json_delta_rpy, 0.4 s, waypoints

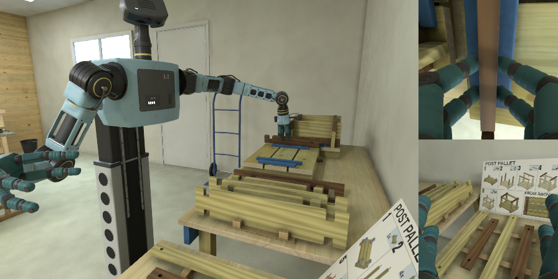R 293 -489 242, 87 49 -7, 48 -87 -12, 112, tips 19 -66 131, 19 66 131, -19 66 131, -19 -66 131. L 420 678 121, 8 20 -98, 6 -98 -19, 11, tips 19 13 130, 19 -14 131, -19 -14 131, -19 14 130. Base. Camera 758 -715 399, -50 84 -20, 86 51 -1

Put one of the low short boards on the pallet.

{"right": {"position": {"x": -0.1, "y": 0.0, "z": 0.0}, "rotation": {"roll": 0.0, "pitch": -0.1, "yaw": 0.0}}, "left": {"position": {"x": -0.4, "y": 0.2, "z": -4.2}, "rotation": {"roll": -2.7, "pitch": 0.0, "yaw": 0.1}, "grip": 0.00, "thumb": {"thumb_x": 0.0, "thumb_y": -26.0, "thumb_z": -14.1}, "index": {"index_x": 0.0, "index_y": 39.5, "index_z": -28.6}, "middle": {"middle_x": 0.0, "middle_y": 39.4, "middle_z": -28.7}, "ring": {"ring_x": 0.0, "ring_y": -39.7, "ring_z": -29.0}}, "base": {"forward": -0.1, "left": 0.1, "turn_left": 0.0}}
